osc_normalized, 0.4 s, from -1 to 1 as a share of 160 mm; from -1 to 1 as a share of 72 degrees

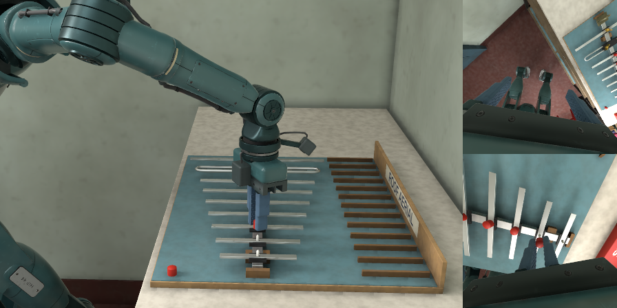R 294 -588 79, 0 1 -100, -24 -97 0, 15. L 352 -10 337, 0 0 -100, 0 -100 0, 110. Base. Camera -374 -1314 564, 60 72 -34, 77 -64 0

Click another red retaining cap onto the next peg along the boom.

[0.003, 0.002, -0.040, 0.000, 0.000, 0.000, 1.00, 0.000, 0.000, 0.000, 0.000, 0.000, 0.000, -1.00, 0.000, 0.000, 0.000]
